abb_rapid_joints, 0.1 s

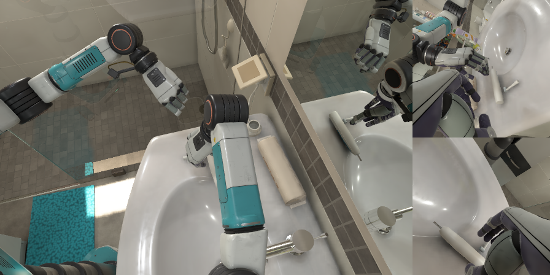R joints 82 54 -68 94 -81 99 81, 513 -273 1002, 36 -19 -91, -66 64 -39, 50, tips 15 15 122, 21 80 123, 4 80 123, -12 81 120, -28 82 106. L joints 74 7 -50 65 92 -81 -78, 587 -114 1034, 25 -30 -92, 50 86 -14, 9, tips 18 -28 104, 17 -68 105, 6 -36 87, -9 -31 78, -18 -32 70. Torso joints 394. Camera 263 -408 1633, 41 25 -88, 51 -86 -1
T_ROB_R: MoveAbsJ [81.8,54.5,-68.4,94.2,-81.3,98.6,81.3], vmax, fine, tool0;
T_ROB_R: g_MoveTo 49.8;
T_ROB_R: Set_thumb [15.0,15.1,122.0];
T_ROB_R: Set_index [21.0,79.9,122.9];
T_ROB_R: Set_middle [4.0,79.9,123.0];
T_ROB_R: Set_ring [-12.4,80.9,119.8];
T_ROB_R: Set_little [-27.6,81.8,106.0];
T_ROB_L: MoveAbsJ [74.4,6.8,-49.6,64.8,92.5,-81.0,-77.5], vmax, fine, tool0;
T_ROB_L: g_MoveTo 9.4;
T_ROB_L: Set_thumb [17.8,-27.7,103.8];
T_ROB_L: Set_index [17.5,-68.0,104.9];
T_ROB_L: Set_middle [6.4,-36.2,86.6];
T_ROB_L: Set_ring [-8.7,-31.2,78.5];
T_ROB_L: Set_little [-18.2,-31.9,70.3];
Set_torso [394.0];

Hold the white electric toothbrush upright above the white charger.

T_ROB_R: MoveAbsJ [82.3,53.1,-69.3,92.9,-82.1,100.1,83.7], vmax, fine, tool0;
T_ROB_R: g_MoveTo 49.4;
T_ROB_R: Set_thumb [14.6,15.4,122.3];
T_ROB_R: Set_index [21.2,79.6,122.9];
T_ROB_R: Set_middle [4.0,79.2,123.0];
T_ROB_R: Set_ring [-12.4,80.7,119.8];
T_ROB_R: Set_little [-27.6,82.6,106.0];
T_ROB_L: Set_thumb [17.1,-27.0,104.1];
T_ROB_L: Set_index [17.0,-68.2,104.8];
T_ROB_L: Set_middle [5.6,-36.7,86.6];
T_ROB_L: Set_ring [-8.8,-31.5,77.5];
T_ROB_L: Set_little [-17.7,-32.0,70.9];
